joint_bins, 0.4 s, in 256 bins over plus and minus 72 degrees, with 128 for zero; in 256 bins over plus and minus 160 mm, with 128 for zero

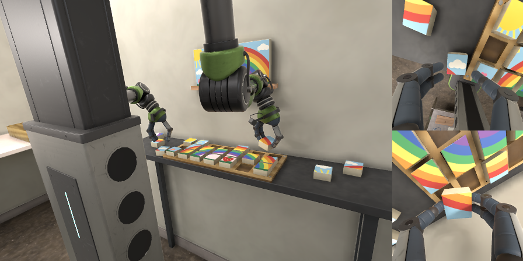R joints -10 0 92 -29 -102 -55, 482 -195 89, 23 10 -97, 41 89 19, 45, tips 0 -31 145, 12 31 146, -12 31 146. L joints 26 -14 103 40 -95 78, 370 279 81, 5 0 -100, 23 -97 1, 52, tips 0 35 145, 12 -34 147, -12 -34 146. Torso joints 816. Base. Camera -329 -454 408, 77 57 -29, 57 -82 -10

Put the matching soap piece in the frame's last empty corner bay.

118 130 120 122 142 113 61 128 128 128 128 128 128 128 128 128 128 129 124 128 130 126 104 128 128 128 128 128 128 128 128 128 128 128 128 128
